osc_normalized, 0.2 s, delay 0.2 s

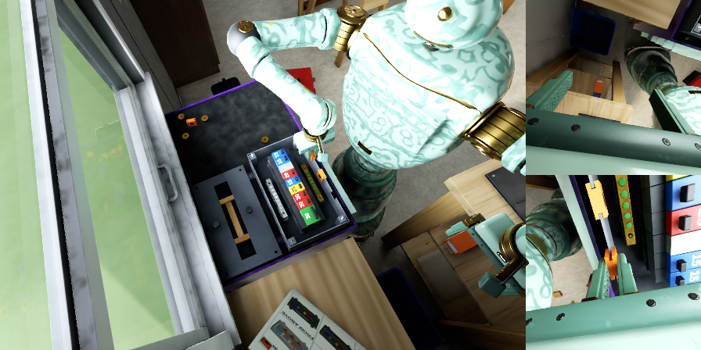R 331 -80 84, 0 0 -100, 96 -29 0, 12. L 347 368 303, -2 0 -100, -23 -97 0, 110. Base. Camera 676 195 907, -20 -35 -91, -77 63 -8

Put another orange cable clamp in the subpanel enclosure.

[-0.001, -0.001, -0.059, 0.000, 0.000, 0.000, 1.00, 0.000, 0.000, 0.000, 0.000, 0.000, 0.000, -1.00, 0.000, 0.000, 0.000]
